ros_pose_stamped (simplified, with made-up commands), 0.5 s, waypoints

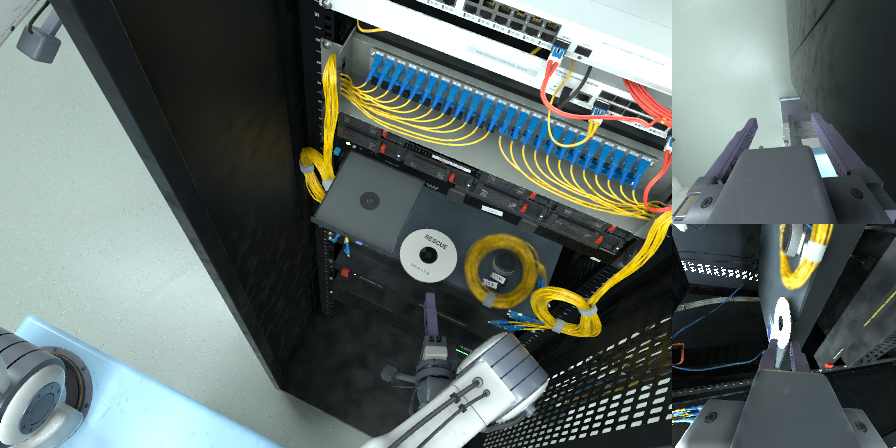R 730 -217 46, 87 38 -32, -29 -14 -95, 18. L 636 185 629, 0 0 -100, 0 -100 0, 80. Camera 348 -198 1219, 35 17 -92, 44 -90 0
right_pose: {position: {x: 0.7298, y: -0.2171, z: 0.0457}, orientation: {x: -0.682, y: 0.442, z: -0.322, w: 0.486}}
right_gripper: {position: 0.0181}
left_pose: {position: {x: 0.6358, y: 0.1848, z: 0.6287}, orientation: {x: -1.000, y: 0.000, z: 0.000, w: 0.000}}
left_gripper: {position: 0.0800}

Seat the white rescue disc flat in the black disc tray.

right_pose: {position: {x: 0.7338, y: -0.2142, z: 0.0338}, orientation: {x: -0.670, y: 0.451, z: -0.329, w: 0.490}}
left_pose: {position: {x: 0.6355, y: 0.1849, z: 0.6288}, orientation: {x: -1.000, y: 0.000, z: 0.000, w: 0.000}}
